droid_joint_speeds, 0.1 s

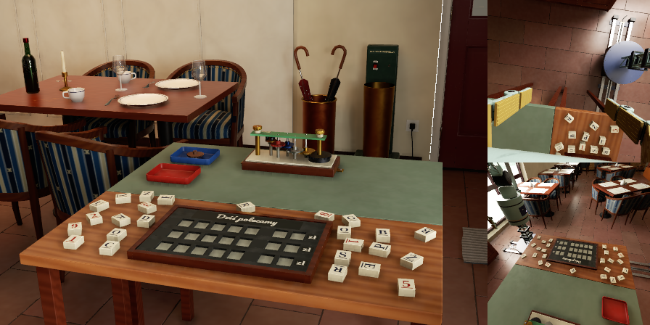R joints 71 35 119 0 26 -71, 245 -619 261, 0 0 -100, 0 100 0, 176. Torso joints 228. Base. Camera 455 855 690, 29 -90 -33, -95 -30 -2

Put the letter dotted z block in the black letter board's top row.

[0.00, -0.02, 0.02, 0.00, -0.01, 0.00, 0.00, 0.000, 0.244, -0.004, 0.00]
